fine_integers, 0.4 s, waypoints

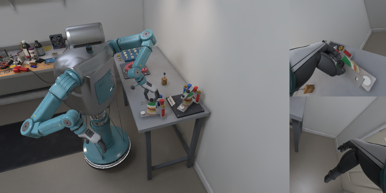R 318 -395 112, -9 0 -100, 100 0 -9, 96, tips 15 -12 123, 21 106 124, 4 106 125. L 472 48 141, 0 0 -100, -96 -27 0, 33, tips 15 -23 124, 24 -71 125, 6 -71 126. Base. Camera 828 -822 963, -32 69 -65, 92 39 -4
31769,-39524,11151,-21738,-21762,942,9600,1503,-1201,12308,2122,10563,12425,404,10632,12533,47183,4762,14093,25023,-18992,-4,3275,1486,-2301,12434,2432,-7076,12540,609,-7077,12568,0,0,0

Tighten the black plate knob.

31769,-39494,11108,-21737,-21761,941,9600,1500,-1198,12309,2123,10560,12426,403,10630,12534,47222,4938,14092,24911,-19129,-82,786,1497,-3013,12434,2365,-6257,12547,608,-6337,12572,7,6,-1
